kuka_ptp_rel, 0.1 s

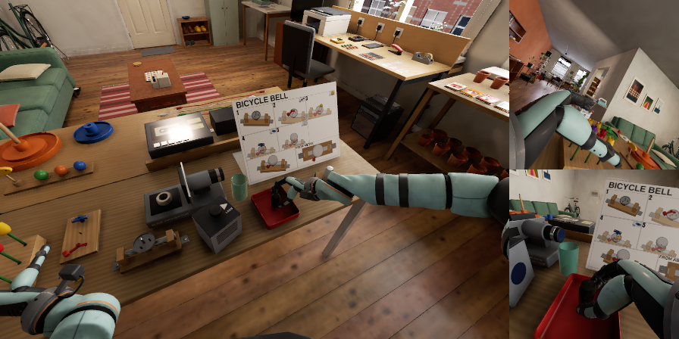R joints 69 64 -87 102 -141 16 -97, 521 -127 64, -9 58 -81, 99 17 1, 39, tips 13 14 105, 18 65 105, 4 65 106. L joints -15 16 -11 139 69 98 -68, 329 410 210, 86 51 -9, 47 -83 -29, 81, tips 13 10 103, 18 -89 104, 3 -89 105. Torso joints 226. Base. Head -6 38. Camera 154 -9 590, 68 -8 -72, -10 -99 1

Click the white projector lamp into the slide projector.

R: PTP_REL {A1 1.01, A2 0.66, A3 -0.36, A4 0.83, A5 0.72, A6 0.34, A7 -0.11}
R: GRIP(38.4)
